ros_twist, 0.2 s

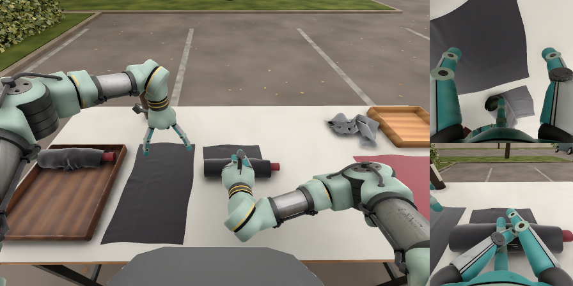R 536 -63 906, 98 1 -22, -10 -86 -49, 27, tips 0 34 129, 13 12 156, -11 6 154. L 610 167 900, 0 0 -100, 98 18 0, 142, tips 0 82 146, 71 -41 147, -71 -41 147. Base. Head 0 45. Camera 108 0 1397, 70 0 -71, 0 -100 0

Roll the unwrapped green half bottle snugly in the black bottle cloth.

right_twist: {linear: {x: 0.012, y: 0.001, z: 0.001}, angular: {x: 0.00, y: 0.00, z: 0.00}}
right_gripper: {position: 0.032}
right_thumb: {thumb_x: 0.000, thumb_y: 0.000, thumb_z: 0.000}
right_index: {index_x: 0.000, index_y: 0.000, index_z: 0.000}
right_middle: {middle_x: -0.006, middle_y: 0.002, middle_z: 0.000}
left_twist: {linear: {x: 0.000, y: 0.000, z: 0.000}, angular: {x: 0.00, y: 0.00, z: 0.00}}
left_gripper: {position: 0.142}
left_thumb: {thumb_x: 0.000, thumb_y: 0.000, thumb_z: 0.000}
left_index: {index_x: 0.000, index_y: 0.000, index_z: 0.000}
left_middle: {middle_x: 0.000, middle_y: 0.000, middle_z: 0.000}
cmd_vel: {linear: {x: 0.000, y: 0.000}, angular: {z: 0.00}}
head: {pan: 0.00, tilt: 0.00}
